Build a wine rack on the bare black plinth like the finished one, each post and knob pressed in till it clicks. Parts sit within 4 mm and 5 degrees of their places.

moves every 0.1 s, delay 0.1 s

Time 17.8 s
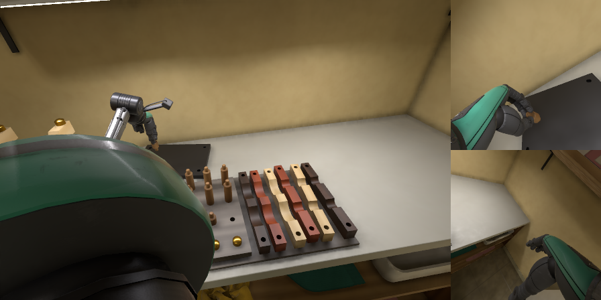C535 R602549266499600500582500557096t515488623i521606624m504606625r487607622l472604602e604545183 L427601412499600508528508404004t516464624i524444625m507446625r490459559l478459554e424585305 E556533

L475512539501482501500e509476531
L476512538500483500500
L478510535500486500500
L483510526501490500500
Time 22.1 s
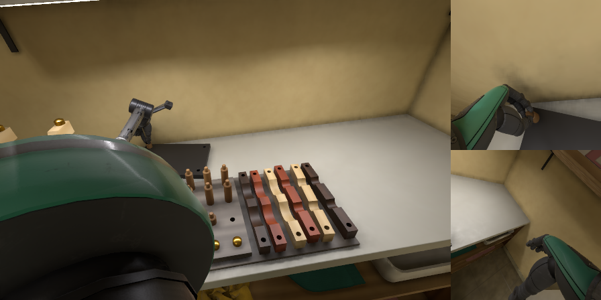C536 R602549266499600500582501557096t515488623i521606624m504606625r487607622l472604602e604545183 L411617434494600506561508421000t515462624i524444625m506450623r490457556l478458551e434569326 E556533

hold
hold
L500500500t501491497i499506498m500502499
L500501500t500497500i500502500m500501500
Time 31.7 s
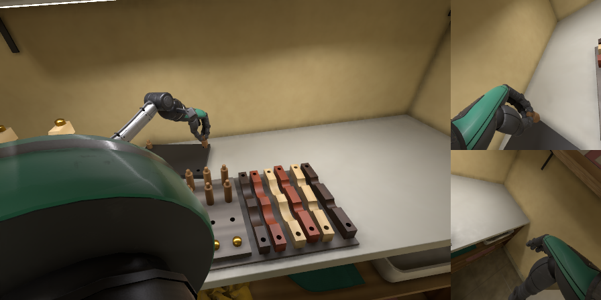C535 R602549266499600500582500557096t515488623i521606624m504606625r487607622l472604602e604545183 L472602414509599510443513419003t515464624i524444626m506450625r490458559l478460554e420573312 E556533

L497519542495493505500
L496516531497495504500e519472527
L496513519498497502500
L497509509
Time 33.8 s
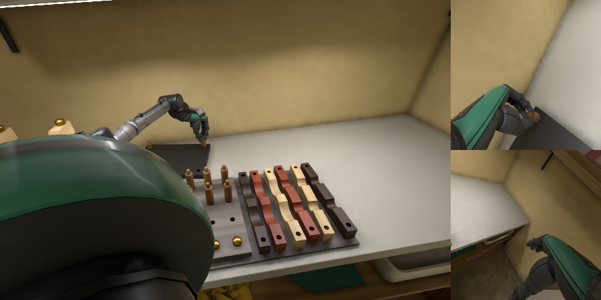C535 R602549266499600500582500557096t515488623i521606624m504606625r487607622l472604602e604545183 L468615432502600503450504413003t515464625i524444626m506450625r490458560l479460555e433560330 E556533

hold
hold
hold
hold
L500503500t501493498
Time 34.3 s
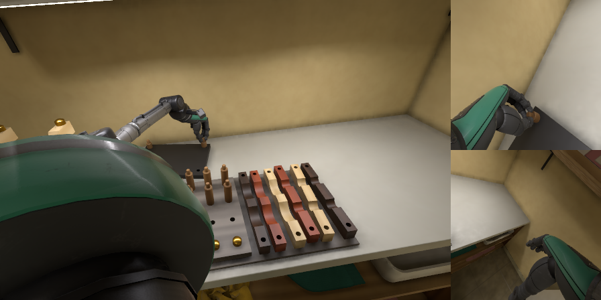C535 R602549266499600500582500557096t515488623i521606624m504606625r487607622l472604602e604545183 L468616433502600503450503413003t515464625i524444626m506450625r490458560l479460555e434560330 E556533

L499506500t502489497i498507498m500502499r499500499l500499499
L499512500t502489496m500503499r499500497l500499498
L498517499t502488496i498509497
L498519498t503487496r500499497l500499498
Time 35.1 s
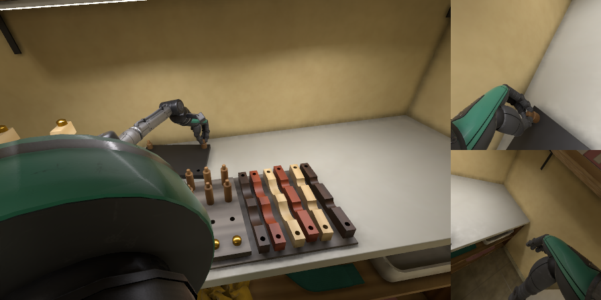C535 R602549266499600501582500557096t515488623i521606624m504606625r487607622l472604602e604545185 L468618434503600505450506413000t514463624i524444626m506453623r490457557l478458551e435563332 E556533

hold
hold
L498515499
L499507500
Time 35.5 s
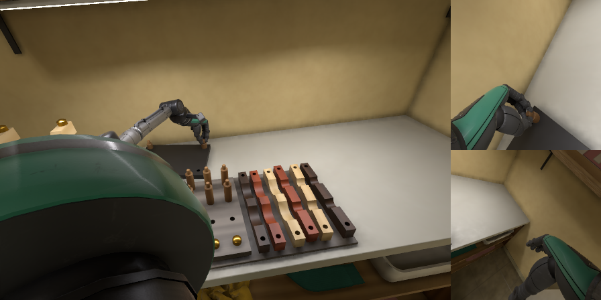C535 R602549266499600501582500557096t515488623i521606624m504606625r487607622l472604602e604545185 L468618434503600505451506413000t514463624i524444626m506454623r490457556l478458551e435563332 E556533

L500500501
L500494500
L500493500
hold
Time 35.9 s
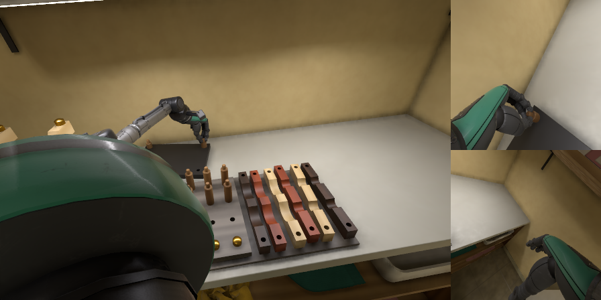C536 R602549266499600500582501557096t515488623i521606624m504606625r487607622l472604602e604545183 L468617432502600503450503413000t514463624i524443626m506454623r490457556l478458551e434561330 E556533

hold
hold
hold
L501500500t501491497i499506498
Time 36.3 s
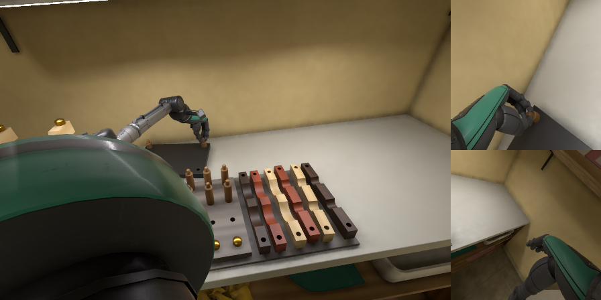C536 R602549266499600500582500557096t515488623i521606624m504606625r487607622l472604602e604545183 L468617433502600503450503413000t514463624i524443626m506454623r490457556l478458551e434561330 E556533

Lt500498500i500501500m500501500
L501491498t500501500i500499500m500499500
L502480495t500501500i500498500m500498500
L508482483500503500500t500502500i500498500m500497500e483498491
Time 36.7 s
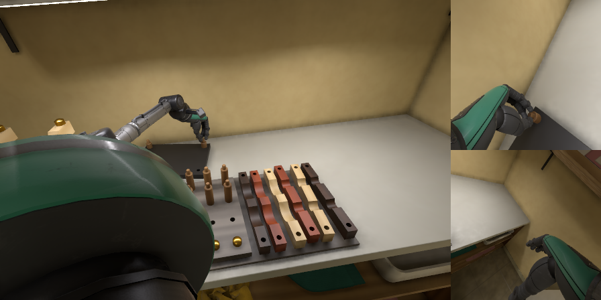C536 R602549266499600500582501557096t515488623i521606624m504606625r487607622l472604602e604545183 L469614432502600503450504413001t514464624i524443626m506453623r490457556l478458551e434561330 E556533

L511490471500506501500t500507500i500493500m501486501r500502503l501502502e480511483
L512492463500507501500t501512500i499489500m500481502r500501503l500501503e479518478
L515489457500508500500t501509500i499491500m500483502r500502506l501502505e480519476
L517490452499510500500t501504500i500495499r500500504l500501503e482519475
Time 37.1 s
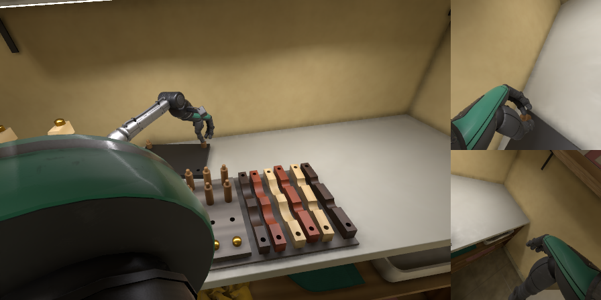C536 R602549266499600500582501557096t515488623i521606624m504606625r487607622l472604602e604545183 L474608420502600504443504418022t515473624i524434626m507438625r490458559l478459553e426563323 E556533

L518488451499511500500i500499499r500501503l501502503e485516477
L519488450499512500500r500500502l501501503e488513479
L521488450499513500500r500500502
L522489451499514500500r500500502
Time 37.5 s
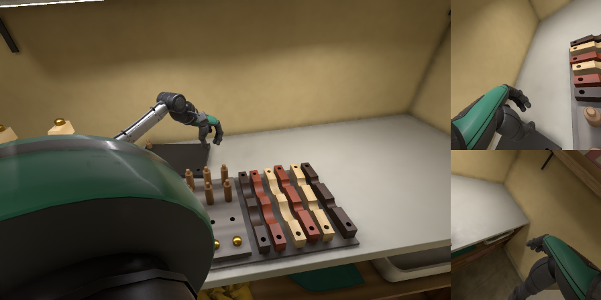C535 R602548266499600500582501557096t515488623i521606624m504606625r487607622l472604602e604545183 L482603399503600504430504429028t515474624i524432625m507432626r490459563l479461558e418570313 E556533

L522489452499515500500r500500502l500500501
L523489452498516501500l500500501
L525493452498517501500r500501501e496502493
L526497454499518500500e496501494
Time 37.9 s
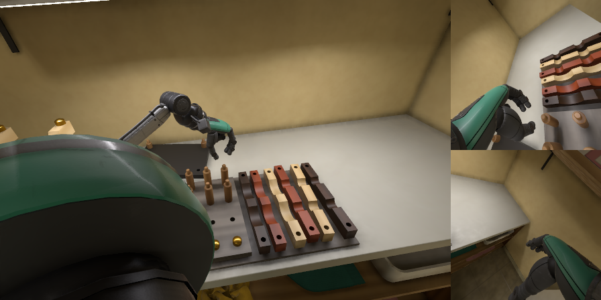C535 R602549266499600500582501557096t515488623i521606624m504606625r487607622l472604602e604545183 L494597375502600503414503449028t515474624i524431625m507432626r490459565l479461559e415574306 E556533

L526499457499519499500e499501498
L526503461498519499500e501500501
L525512465498518500500
L522521471499515500500
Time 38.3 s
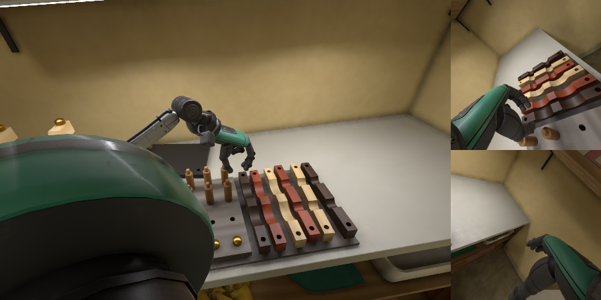C535 R602548266499600500582500557096t515488623i521606624m504606625r487607622l472604602e604545183 L504598360503600501404503471028t515474624i524431625m507432626r490460566l479461559e415574305 E556533

L517532478500510500500
L513535485500506499500
L508528491499503499500
L504518495
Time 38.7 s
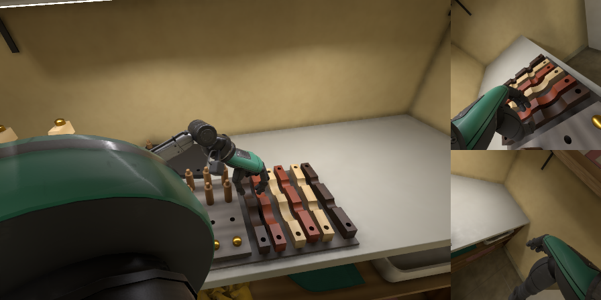C535 R602549266499600500582501557096t515488623i521606624m504606625r487607622l472604602e604545183 L511612351503600500401503485028t515474624i524431625m507432626r490460566l479461559e415576304 E556533

L502508498500501500500
hold
hold
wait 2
L497505500500500499500t500502500i500498500m500498500
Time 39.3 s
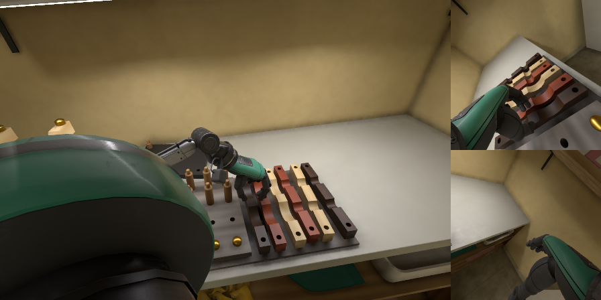C535 R602549266499600500582500557096t515488623i521606624m504606625r487607622l472604602e604545183 L512615350503600500401503486028t515474624i524431625m507432626r490460566l479461559e416576304 E556533

L495510500
L496511500500500499500t500502500
L498509500
L497505499
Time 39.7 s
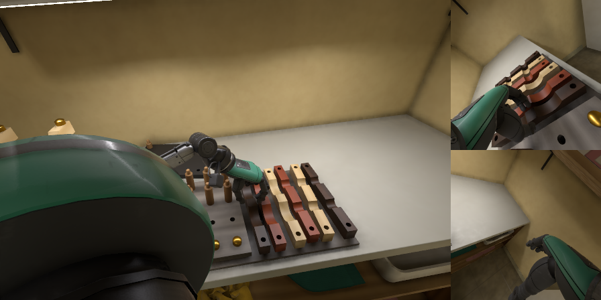C535 R602549266499600500582501557096t515488623i521606624m504606625r487607622l472604602e604545183 L510618350504600500401504486032t515476624i524430625m507430626r490460566l479461559e415577302 E556533

L495501499
L494500499
L494501499
L495503499i500501500
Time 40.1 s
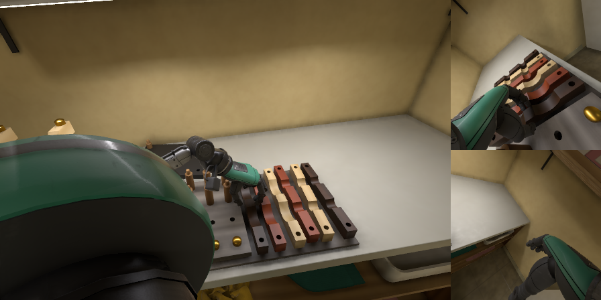C535 R602549266499600500582501557096t515488623i521606624m504606625r487607622l472604602e604545183 L509619350505600500401505486033t515477624i524429625m507429626r490460566l479461559e414578300 E556533

L498506500
L500504500m499501499
hold
L500500500
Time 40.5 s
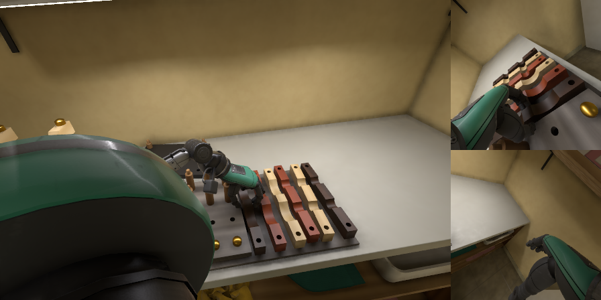C535 R602549266499600500582501557096t515488623i521606624m504606625r487607622l472604602e604545183 L508621350505600500401505486032t515477624i524430625m506430625r490460566l479461559e414578299 E556533

hold
Lt500497500i500502500m501502500
Lt500495500i500505500m501504501
L500498500t500495500
L500491500t500495500i500505500m500505500
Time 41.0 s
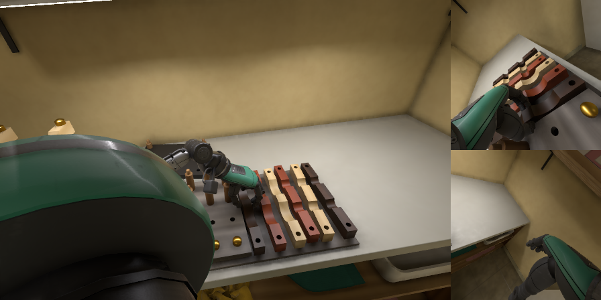C535 R602549266499600500582501557096t515488623i521606624m504606625r487607622l472604602e604545183 L507621350505600500401505486026t515473624i524433625m507432625r490460566l479461559e414578299 E556533

L500482500t500500499i499500500m500506500
L500475500500500501500t500497499i500501499m500502499
L499472502500499502500t501491498i499505499m500504498r500500499l500499499
L494466509499497504500t501485496i499508498m499505497r500500497l501500497e501487516
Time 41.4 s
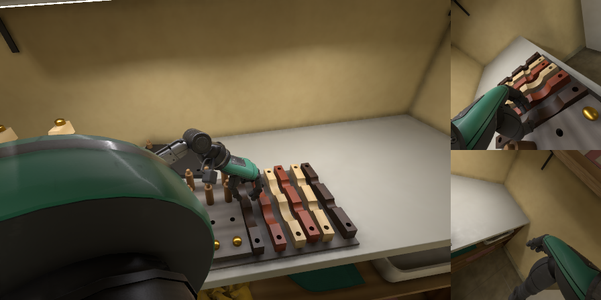C535 R602549266499600500582500557096t515488623i521606624m504606625r487607622l472604602e604545183 L507613350504600500401504485020t515471624i524435625m507437625r490460566l479461559e414577300 E556533

L489460518498495508500t500499501i500503501m500504501r500500501l500500501
L487456523498494510500t499502502i501502501
L486457525498493510500t499504502i501501501m500502501l500500502
L481467532498490507500t500498501i500505500m500505500
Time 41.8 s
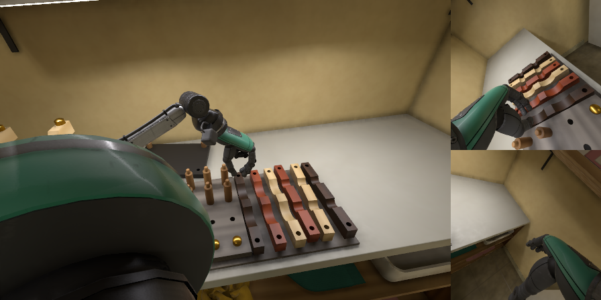C536 R602548266499600500582500557096t515488623i521606624m504606625r487607622l472604602e604545183 L502595358492600498403492478010t515466624i524440625m506441625r490460566l479461560e415570309 E556533

L477479539499487504500t500496500i500505500m500505500
L474490543500485502500t500495500i500505500m500505500e502491507
L472497546500484501500t500495500i500505500m500504500e501491506
L471500547500483500500t500495500i500505500m500503500e502492506
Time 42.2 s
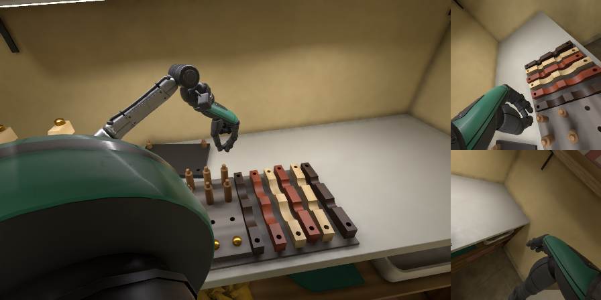C536 R602548266499600500582500557096t515488623i521606624m504606625r487607622l472604602e604545183 L490587378488599493411486456000t515461624i524446626m506448625r490460566l479461560e418563317 E556533

L472500546500483500500t500499499i500501499
L471500545501482501500t500491497i499505498m499505498r500500498l500500499
L471501544501482501500t501485494i498508497m499508496r500500497l501500497
L471504541501481500500t501486495i498507498r500500497
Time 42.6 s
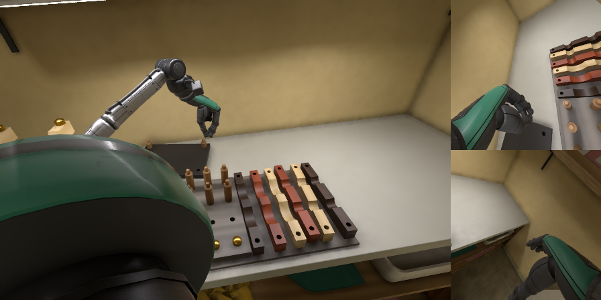C536 R602549266499600500582500557096t515488623i521606624m504606625r487607622l472604602e604545183 L478587395490599490424485437000t515458624i524449625m506450625r490460565l479461559e419560319 E556533

L471508538501481500500t500496499i499502499m500502499r500500497l501499497
L471511535501481501500t500498499m500501499r500500497l500500497
L471512531501482501500r500500497l500500498e503490506
L472513528501482500500i500502500r500499498l500499498
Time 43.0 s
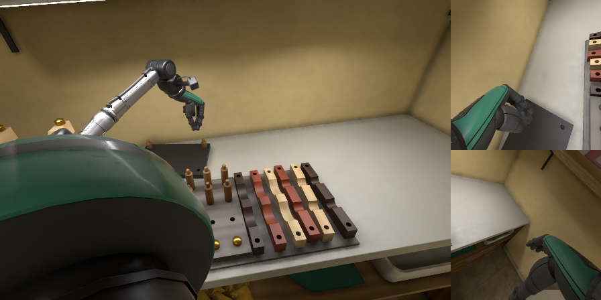C536 R602549266499600500582500557096t515488623i521606624m504606625r487607622l472604602e604545183 L466590411493599487445485418000t515458624i523449625m506450625r490460561l479461555e422557323 E556533

L473513526501481500500l500499499
L473513524501481501500l500499500
L473513523501482501500i499502499
L472514523503482500500
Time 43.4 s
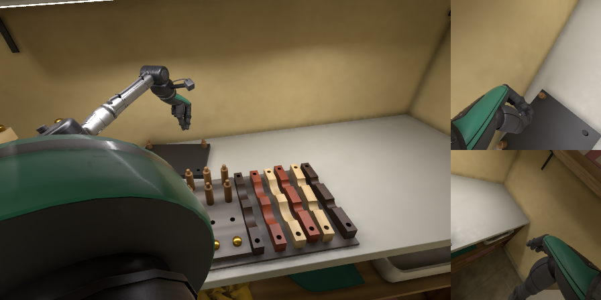C535 R602549266499600500582500557096t515488623i521606624m504606625r487607622l472604602e604545183 L454596422496599485470485406000t515458624i524450626m506450625r490459560l479460554e424553326 E556533

L473513523506484500500
L475513520510488499500
L479512517513492499500
L485515512511495499500e494509494
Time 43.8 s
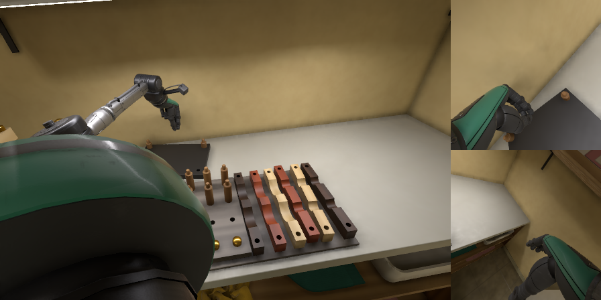C535 R602549266499600500582501557096t515488623i521606624m504606625r487607622l472604602e604545183 L442601431500600495491495401000t515458624i523449625m506450625r490459560l479460554e425552327 E556533

L492516507506498500500
L497511502
L500504501501500500500
hold
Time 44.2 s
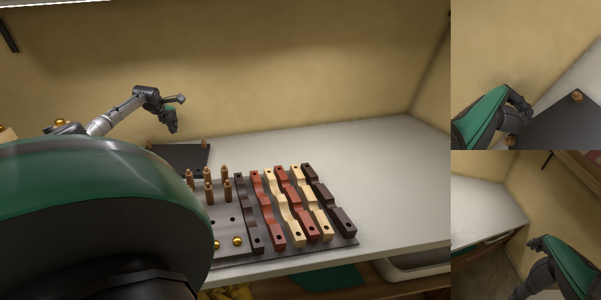C536 R602549266499600500582501557096t515488623i521606624m504606625r487607622l472604602e604545183 L439606434500600503494503400000t515458624i523449625m506450625r490459560l479460554e424554325 E556533

hold
L505498497497502500500
L510497495493504501500t500501500i500497500m500497500r500500502l500500501
L516496493489506502500t500510501i501489501m500488501r499500503l501502503
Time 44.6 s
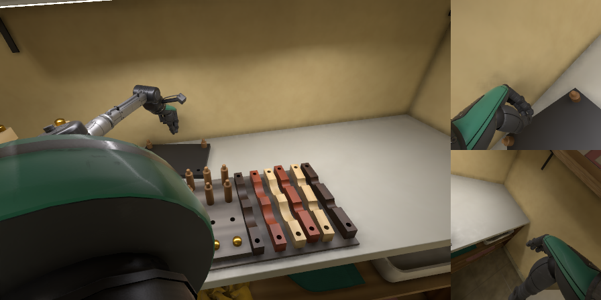C535 R602549266499600500582500557096t515488623i521606624m504606625r487607622l472604602e604545183 L441606434500600500492500400000t515458624i523449625m506450625r490459560l479460554e424554326 E556533

L520494492488509502500t500516501i502483501m500483501r499500504l500502503
L522491493492513501500i500486500m500486500l500501503
L523490493496516500500m500492500r500500502l500500502
L524490493498518500500r500500502
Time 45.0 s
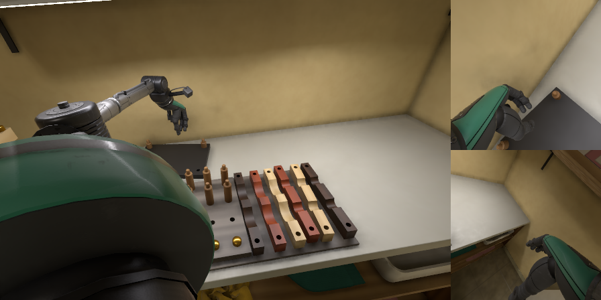C535 R602549266499600500582501557096t515488623i521606624m504606625r487607622l472604602e604545183 L450603430496599487473486405026t515473625i524433626m506433625r490459565l478461558e429545331 E556533

L525490493499519500500l501500501
L526490491500519500500
L526490486500518500500
L526491481500518500500
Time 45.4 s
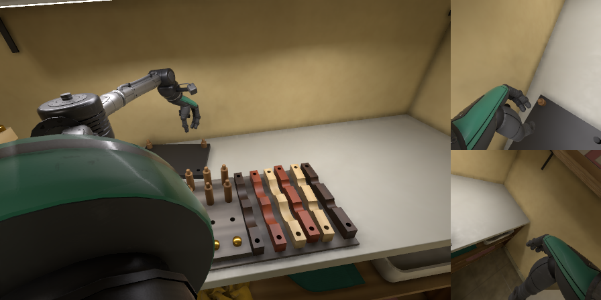C535 R602549266499600500582501557096t515488623i521606624m504606625r487607622l472604602e604545183 L460599427492599488450485415028t515474625i524432625m506432625r490460566l479461559e431543332 E556533

L526490476500518499500
L526490469500518499500
L527490464500518500500e489519489
L527491459500517500500e489518488
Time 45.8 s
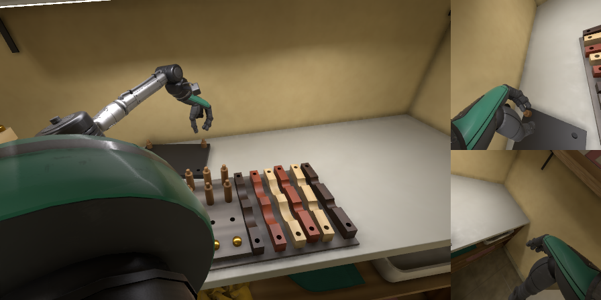C536 R602549266499600500582501557096t515488623i521606624m504606625r487607622l472604602e604545183 L474594413489599491426486434028t515474625i524432625m506432625r490460566l479461559e426553327 E556533

L526491455499516500500e490519487
L525492453499515500500e491517487
L524494452499514500500
L524493452499514500500
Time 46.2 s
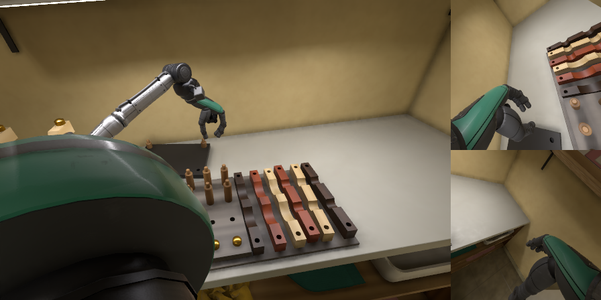C535 R602548266499600500582501557096t515488623i521606624m504606625r487607622l472604602e604545183 L484591396487599494414486451028t515474625i524432625m506432625r490460566l479461559e423559323 E556533

L523495452499513500500
L523497451499513500500
L524500451499513500500e495507492
L523508453499512498500e494509489
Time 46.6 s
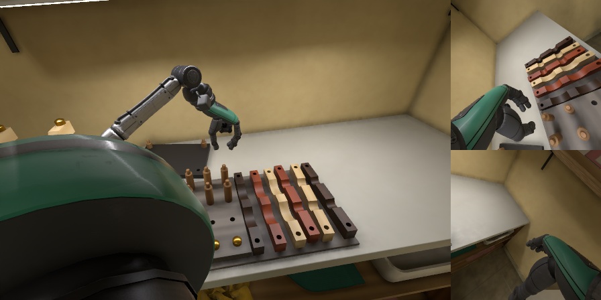C535 R602549266499600500582501557096t515488623i521606624m504606625r487607622l472604602e604545183 L494589375486599497406486469028t515474625i524432625m506432625r490460566l479461559e421565318 E556533

L521517455499510495500e494517483
L520527460500507491500e492523475
L517535465501506490500
L513539474501504491500
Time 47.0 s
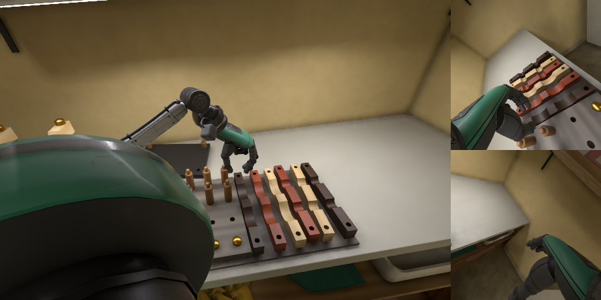C536 R602549266499600500582501557096t515488623i521606624m504606625r487607622l472604602e604545183 L505600355496600500401497483028t515474625i524432625m506432625r490460566l479461559e417575307 E556533

L509538482500503493500
L505531490
L502522496500500498500
L500511499
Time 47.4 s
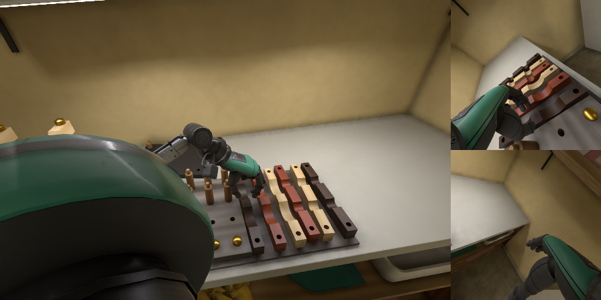C535 R602548266499600500582500557096t515488623i521606624m504606625r487607622l472604602e604545183 L508612350503600500401503486028t515474625i524432625m506432625r490460566l479461559e416579301 E556533

hold
L500500500
hold
L500501500t500502500i500498500m500498500
L500507500t500503500i500497500m500497500
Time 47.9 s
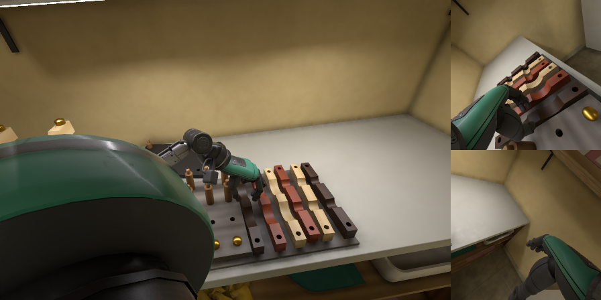C536 R602548266499600500582501557096t515488623i521606624m504606625r487607622l472604602e604545183 L508615350504600501401504486028t515475625i524432625m506431625r490460566l479461559e415580299 E556533

L499513500i500497500
L499514500499500499500
L500512500
L500507500
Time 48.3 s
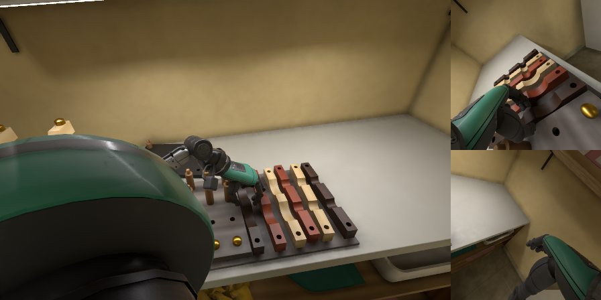C536 R602548266499600500582501557096t515488623i521606624m504606625r487607622l472604602e604545183 L507620350504600500401504486034t515477625i524429625m506429625r490460566l479461559e416581298 E556533

hold
hold
Lt500496500i500503500m500503500
Lt500493500i500505500m500505500
Li500505500m500505500
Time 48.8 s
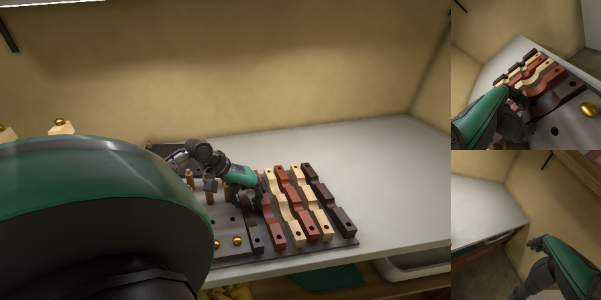C535 R602548266499600500582500557096t515488623i521606624m504606625r487607622l472604602e604545183 L507621350504600500401504486032t515477625i524429625m506429625r490460566l479461559e416582297 E556533

Lt500494500i500505500m500505500
Lt500500499i500505500m500502500
Lt500495498i500502499m500502499
Lt501488497i499504499m500505498r500500498l500499498
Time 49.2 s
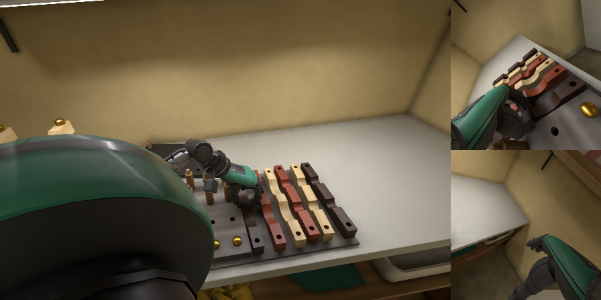C535 R602548266499600500582501557096t515488623i521606624m504606625r487607622l472604602e604545183 L507621350504600500401504486024t515473625i524435626m506434626r490460566l479461559e416582297 E556533

Lt502481495i499506498m500507497r500500497l501500497
Lt502482495i499508498l501500497
Li499509497m500509497r500500497l501500497
Lr500500497
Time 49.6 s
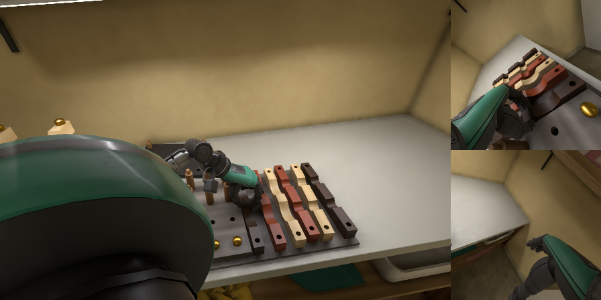C536 R602548266499600500582501557096t515488623i521606624m504606625r487607622l472604602e604545183 L507621350504600500401504486021t515470624i524434626m506434625r490460563l479461557e416582297 E556533

L500498500l500500498
L500495500t502483495r500500497l500500498
L500488499
L500481499r500499497l500499498
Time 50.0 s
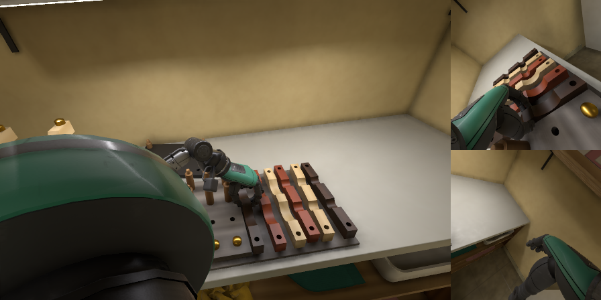C536 R602548266499600500582501557096t515488623i521606624m504606625r487607622l472604602e604545183 L507620350504600500401504486021t515471624i524435625m507435625r490460560l479461554e416582297 E556533

L500475500
L498471503
L492465511500497501500r500499498l500499499
L487460519500494501500
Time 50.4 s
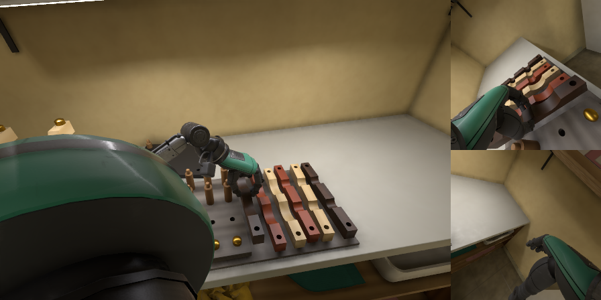C536 R602548266499600500582501557096t515488623i521606624m504606625r487607622l472604602e604545183 L506606352504600500401504484021t515471624i524435625m507435625r490459557l478460552e416579301 E556533

L484458524500493500500e500489513
L482459527500493500500r500498499l500499499
L478472533500489500500
L474487540500485500500
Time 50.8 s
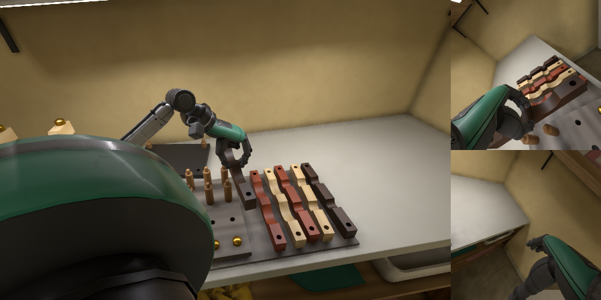C535 R602549266499600500582501557096t515488623i521606624m504606625r487607622l472604602e604545183 L499591362504600500404504474021t515471624i524435625m507435625r490457556l478458551e416576305 E556533

L471495545501483500500
L471498545501482501500
L470500545500481501500e500492507
L470499544500481500500e500491508
